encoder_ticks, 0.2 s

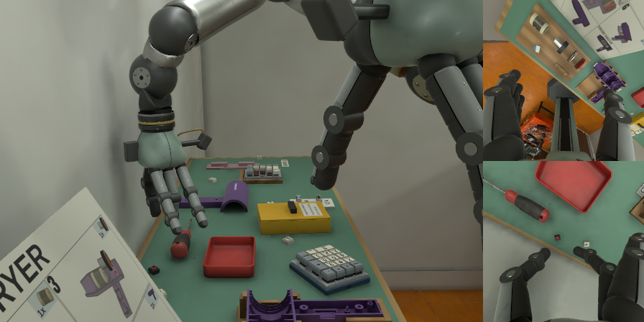R joints -38 133 19 93 -61 31 35, 527 -467 117, 0 0 -100, 4 100 0, 37, tips 0 -31 145, 23 100 131, 0 24 146, -23 100 131. L joints 136 -2 -134 62 -77 60 -127, 607 66 303, 0 0 -100, 0 -100 0, 126, tips 0 76 145, 23 -74 147, 0 -74 147, -23 -74 147. Torso joints 632. Base. Camera 877 251 407, -57 -78 -25, -81 59 -2
1617,3557,2267,3109,1359,2397,2447,37,0,-31,145,23,100,131,0,24,146,-23,100,131,3594,2023,525,2757,1172,2733,598,126,0,76,145,23,-74,147,0,-74,147,-23,-74,147,632,0,0,2048

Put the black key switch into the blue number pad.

1591,3533,2266,3118,1394,2354,2460,25,0,-30,145,23,103,130,0,23,146,-23,103,129,3595,2024,525,2757,1171,2733,598,126,0,76,145,23,-74,147,0,-74,147,-23,-74,147,632,0,0,2048
